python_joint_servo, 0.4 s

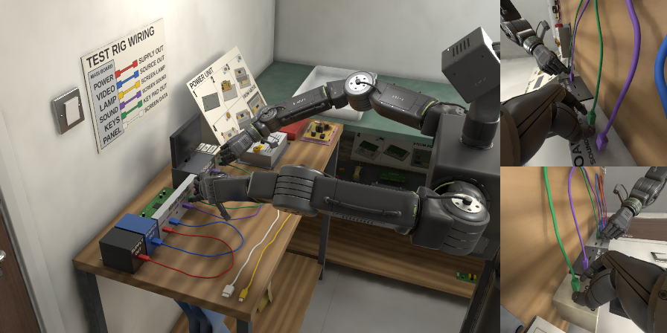R joints 97 29 -129 56 3 24 40, 740 -181 45, 74 -1 -68, 1 100 0, 12, tips 12 22 104, 13 56 106, 5 37 62, -9 34 55, -18 33 48. L joints 99 11 -135 57 27 11 28, 739 33 45, 77 -1 -64, 1 100 0, 12, tips 12 -22 104, 12 -57 106, 6 -37 62, -9 -34 55, -18 -33 50. Torso joints 633. Base. Camera 183 1037 851, 30 -79 -53, -93 -36 1
right.servo_j([1.688, 0.502, -2.252, 0.970, 0.051, 0.423, 0.700])
right.gripper.move(0.012)
right.move_thumb(0.012, 0.022, 0.104)
right.move_index(0.013, 0.056, 0.106)
right.move_middle(0.005, 0.037, 0.062)
right.move_ring(-0.009, 0.034, 0.055)
right.move_little(-0.018, 0.033, 0.048)
left.servo_j([1.721, 0.200, -2.364, 0.990, 0.468, 0.187, 0.492])
left.gripper.move(0.012)
left.move_thumb(0.012, -0.022, 0.104)
left.move_index(0.012, -0.057, 0.106)
left.move_middle(0.006, -0.037, 0.062)
left.move_ring(-0.009, -0.034, 0.055)
left.move_little(-0.018, -0.033, 0.050)
torso.move(0.633)
base.move(0.000, 0.000, 0.000)

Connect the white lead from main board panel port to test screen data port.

right.servo_j([1.903, 0.537, -2.410, 1.259, 0.072, 0.140, 0.888])
right.gripper.move(0.019)
right.move_thumb(0.013, 0.017, 0.104)
right.move_index(0.013, 0.061, 0.106)
right.move_little(-0.018, 0.034, 0.049)
left.servo_j([1.876, 0.296, -2.372, 1.262, 0.461, -0.069, 0.612])
left.gripper.move(0.019)
left.move_thumb(0.012, -0.017, 0.104)
left.move_index(0.012, -0.062, 0.105)
torso.move(0.632)
